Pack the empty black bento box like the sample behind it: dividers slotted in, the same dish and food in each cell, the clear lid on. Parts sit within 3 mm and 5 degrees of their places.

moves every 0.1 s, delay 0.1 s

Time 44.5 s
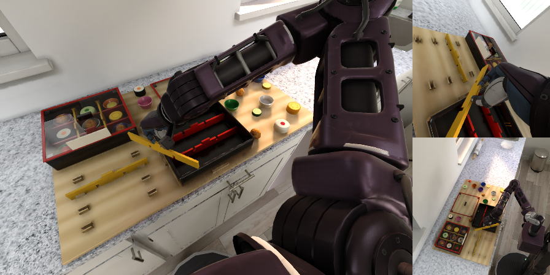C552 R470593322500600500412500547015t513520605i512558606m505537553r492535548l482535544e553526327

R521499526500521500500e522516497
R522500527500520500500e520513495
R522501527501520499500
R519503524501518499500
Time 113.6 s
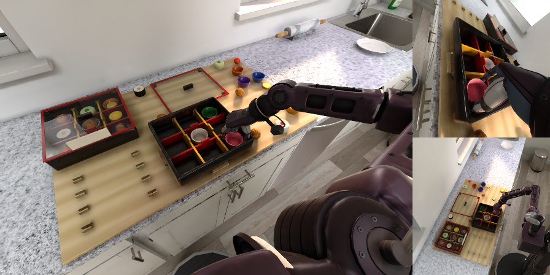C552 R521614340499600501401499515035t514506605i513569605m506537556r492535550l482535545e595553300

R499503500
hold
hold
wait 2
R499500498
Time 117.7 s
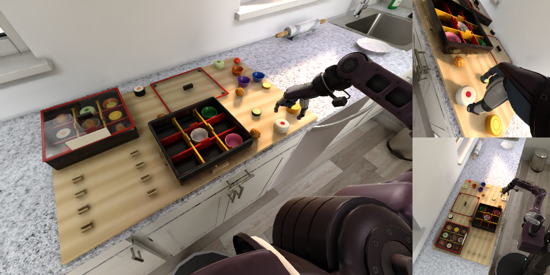C551 R566604359500600499410501545041t512503605i513576605m506537562r492534555l482533550e601558287

hold
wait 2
R498506499501501500500i500499500
R498514499
R498521499
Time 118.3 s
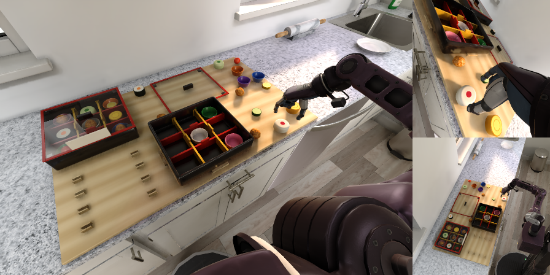C551 R565605359500600500411500545040t512503605i513576605m506537562r492534555l482533550e601558286

R499523500
R499520500
R499516500
R498511499e499503501
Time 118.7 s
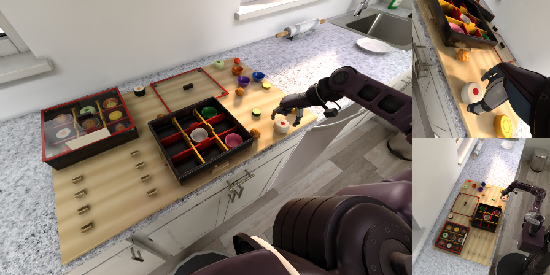C552 R565613359500600500411500545040t512503605i513575605m506537562r492534555l482533550e601558287

R499507499e499504501
hold
hold
R499500500
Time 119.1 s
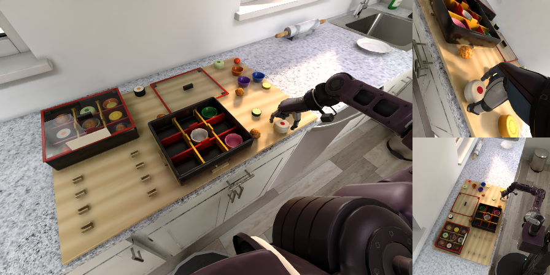C551 R565617359500600500411500545040t512503605i513575605m506537562r492534555l482533550e601560287

hold
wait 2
R499491499
R499482499
R499475499
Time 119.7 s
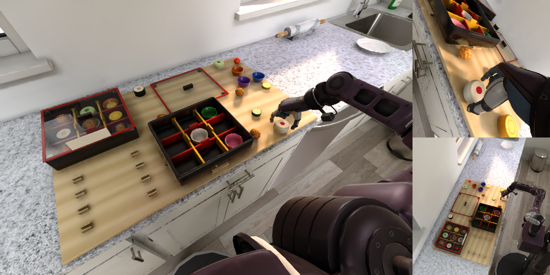C552 R565615359501600500411500545040t512503605i513575605m506537562r492534555l482533550e601560287

R498473499
R498475500
R499478500
R499484500
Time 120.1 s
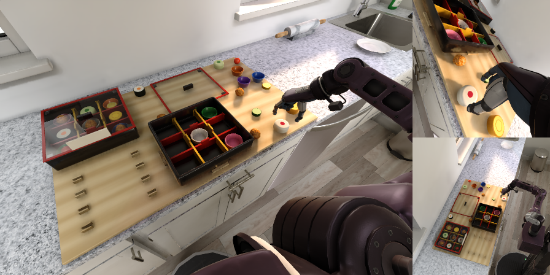C551 R565605359500600501411500545040t512503605i513575605m506537562r492534555l482533550e601559286

R499489500
hold
hold
hold
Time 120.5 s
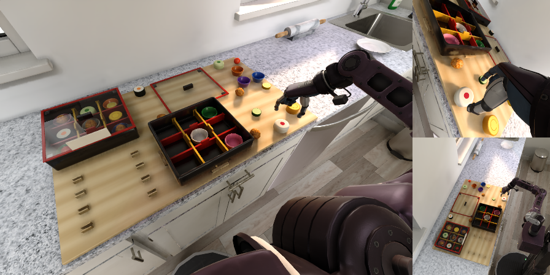C551 R565602359500600500411500545040t512503605i513575605m506537562r492534555l482533550e601558286

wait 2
R499507499500500501500
R499516499
R499525499
R499529499
R499526499e498505504
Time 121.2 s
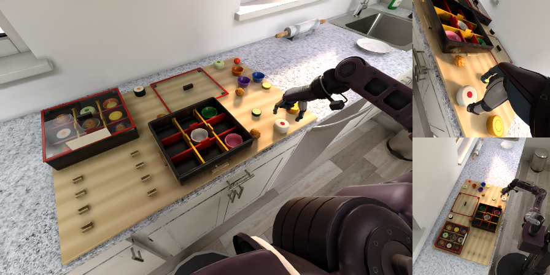C551 R565607359499600500411499545040t512503605i513575605m506537562r492534555l482533550e601559286

R499520500
R499513500
R499509499
hold
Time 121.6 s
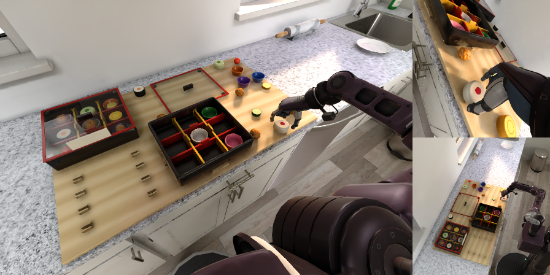C552 R565616359499600500411499545040t512503605i513575605m506537562r492534555l482533550e601560287

hold
hold
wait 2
R499492500
R499483500
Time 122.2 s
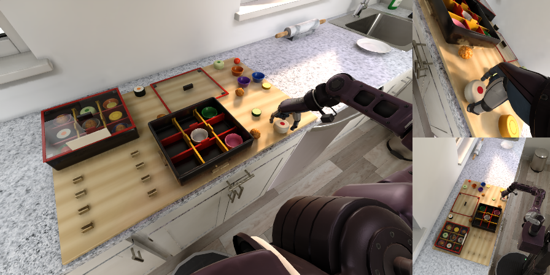C551 R565617359499600500411499545040t512503605i513575605m506537562r492534555l482533550e601560287

R499475499
R499473499
R498474499
R499479500
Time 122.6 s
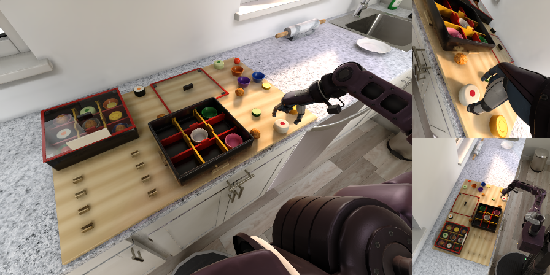C551 R565608359500600501411499545040t512503605i513575605m506537562r492534555l482533550e601559286

R499484500
R499490500
hold
R498498500
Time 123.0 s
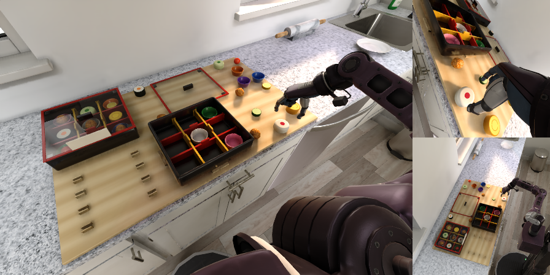C551 R565602359499600500411499545040t512503605i513575605m506537562r492534555l482533550e601559286

hold
hold
R499499499
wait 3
R499508500500499500500
R499517500
R499525500499499499500
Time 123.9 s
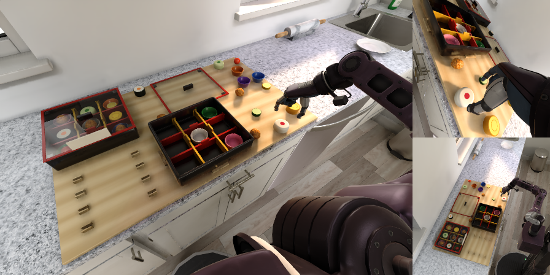C551 R565603359499600500411499545040t512503605i513575605m506537562r492534555l482533550e601559286

R499528500
R499526500
R499520499e499503501
R499513499e499504501
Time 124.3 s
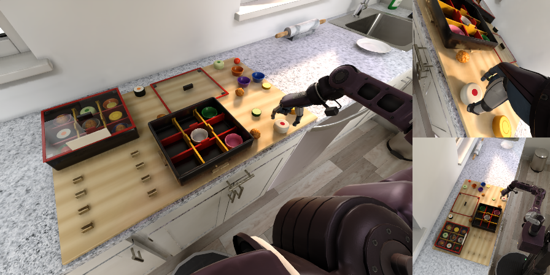C552 R565613359500600499410501544040t512503605i513575605m506537562r492534555l482533550e601558287

R499508499
hold
R499501500
hold
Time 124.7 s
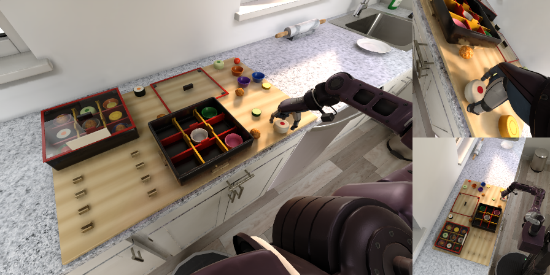C551 R565617359500600499410500544040t512503605i513575605m506537562r492534555l482533550e601559288

hold
hold
R499491499
R499483499
R499475499
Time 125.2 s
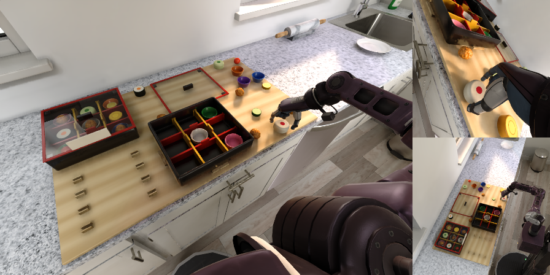C552 R565615359500600500410500544040t512503605i513575605m506537562r492534555l482533550e601559288

R499473499
R499474500
R499478500
R499484500
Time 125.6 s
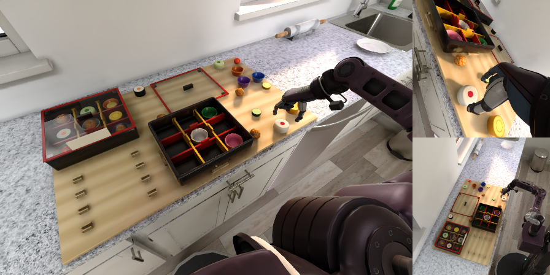C551 R565605359500600500410500544040t512503605i513575605m506537562r492534555l482533550e601559287

R499490499
R499495499
hold
hold
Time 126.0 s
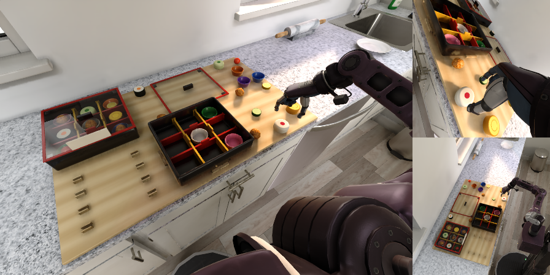C551 R565602359500600500410500544040t512503605i513575605m506537562r492534555l482533550e601558286

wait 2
R498508500
R498516500
R498525500501500500500
R499528500
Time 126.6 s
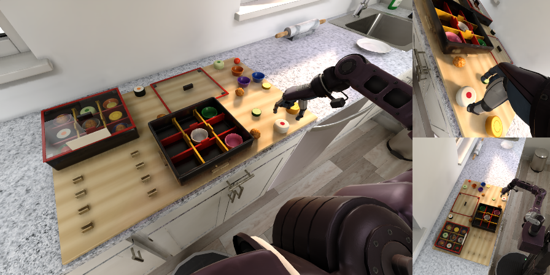C551 R565606359500600499410500544040t512503605i513575605m506537562r492534555l482533550e601558287

R499526500
R499521500e498504504
R499514500
R499508499
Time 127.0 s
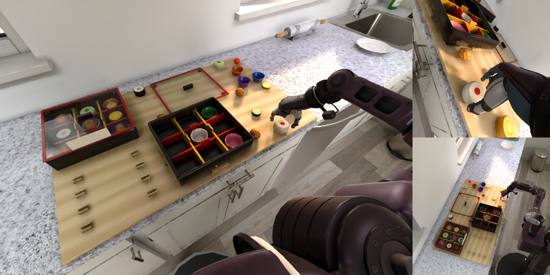C551 R565615359500600500410500544040t512503605i513575605m506537562r492534555l482533550e601559288

R499503499
hold
hold
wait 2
R499491500
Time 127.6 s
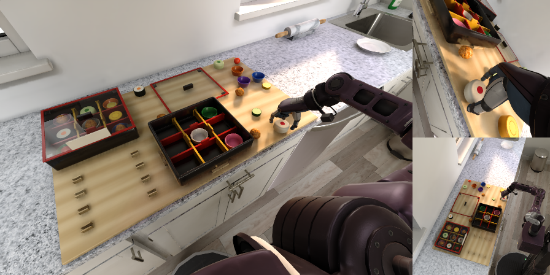C551 R565617359500600500410500544040t512503605i513575605m506537562r492534555l482533550e601559288

R499483500
R499475499
R499473499
R499474499
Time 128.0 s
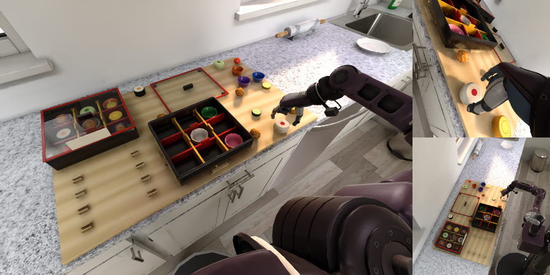C552 R565610359500600501410500544040t512503605i513575605m506537562r492534555l482533550e601559287

R499478499
R499485500
R499490500
R498495500
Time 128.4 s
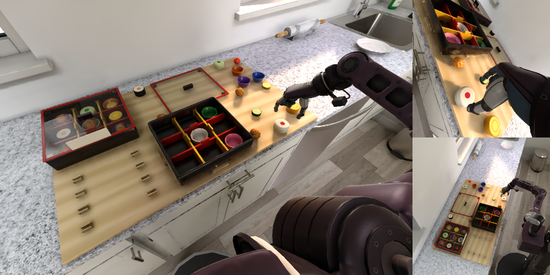C551 R565603359500600500410500544040t512503605i513575605m506537562r492534555l482533550e601558286

hold
R499499499
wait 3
R499508500
R499517500
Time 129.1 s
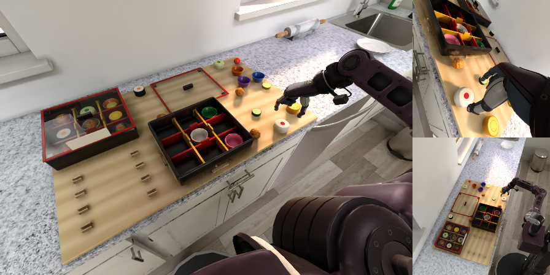C551 R565602359500600500410500544040t512503605i513575605m506537562r492534555l482533550e601558286

R499526499499500500500
R500528499
R499526499
R499520500e498504503
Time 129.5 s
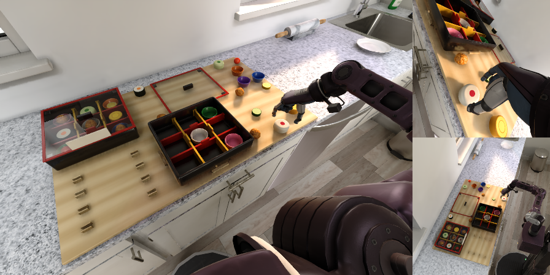C551 R565610359500600499410500544040t512503605i513575605m506537562r492534555l482533550e601558287

R499513500
R499508500
R499504499
hold
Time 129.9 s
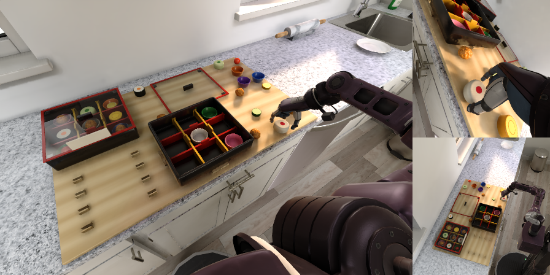C552 R565617359500600499410500544040t512503605i513575605m506537562r492534555l482533550e601559288

hold
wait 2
Rt500504500i500494500
hold
Rt500504500i500494500
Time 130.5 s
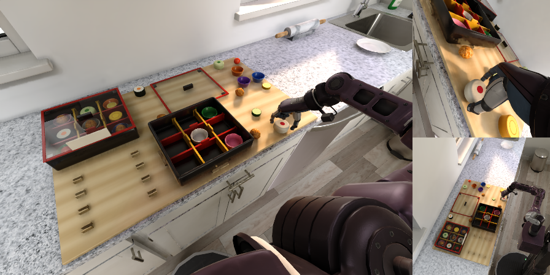C551 R565617359500600500410500544037t513505605i513572605m506537562r492534555l482533550e601559288

Rt500503500i500494500
Rt500503500i500495500
Rt500501500i500498500
Rt500504500i500496500m500500498r500500498l500500499
Rm500500497l500500498
Rt501505500i501495500r500500497
R498498500m500500498l501500498
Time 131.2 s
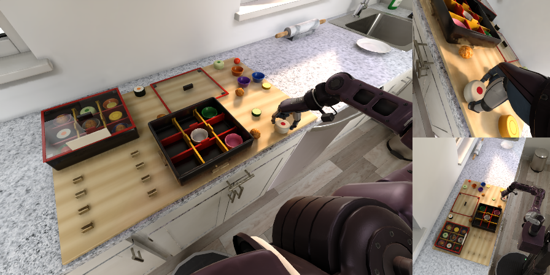C551 R565617359500600500410500544032t512507605i512567605m506537560r492534554l482533549e601559288

R498494499t500506500m500500498r499500498
R499487499l500501499
R499481499
R499475500
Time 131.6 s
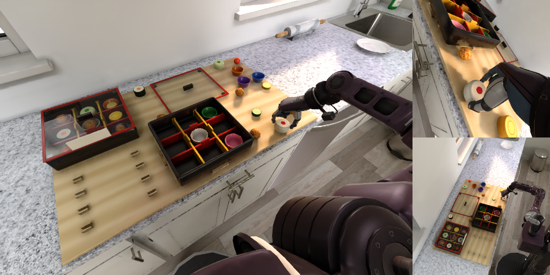C552 R565615359500600500410500544031t513508605i513567605m506537558r491534552l482533547e601559287

R498471500500499500500
R495467500500497500500
R482470500500494500500
R463478501500493500500
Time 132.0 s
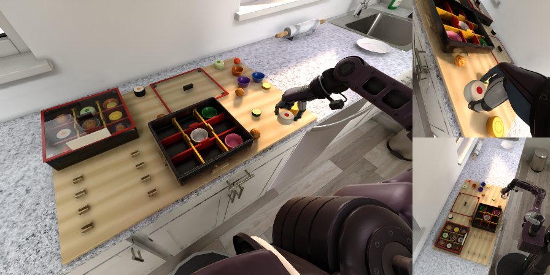C551 R565604359500600500410500543031t512508605i513567605m506537558r491534551l482534547e601558287

R447487502500493500500
R441493502500494500500
R439496501500495500500
R439497501500496500500
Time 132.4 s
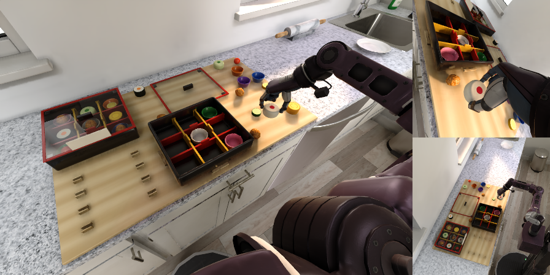C552 R548598360500600500406500535031t512508605i513567605m506537558r491534551l482534547e598554294

R439498501500496500500
R439499502500496500500
R439499502500495501500
R440499502501495501500t501504500r500501499l501500499e468485532
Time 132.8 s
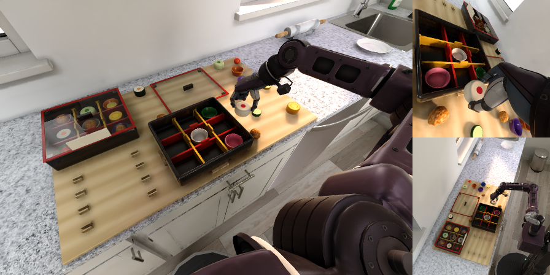C552 R525598360501600499404501529031t512508605i513567605m506537558r491534551l482534547e590549306

R440499501501495501500e464483532
R440499501501495500500e462484530
R442500501500495500500e458487529
R444502501500495500500e458493526
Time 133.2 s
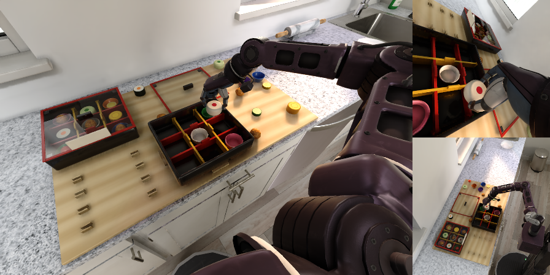C552 R502597361500600500403500523031t513508605i513567605m506537558r491535551l482534546e577543318

R455506501500495501500e465496519
R470510500501496501500e475502513
R485512499
R494510498501499500500
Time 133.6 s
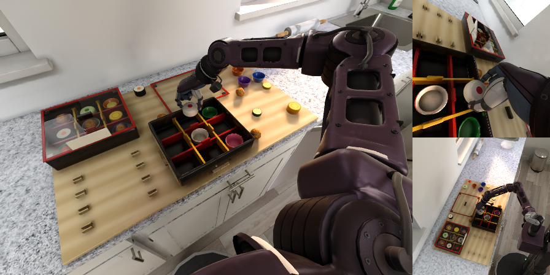C552 R485600362500600500401500516031t513508605i513567605m506537558r491535551l482534546e563540326

R499507498500499500500
hold
hold
hold
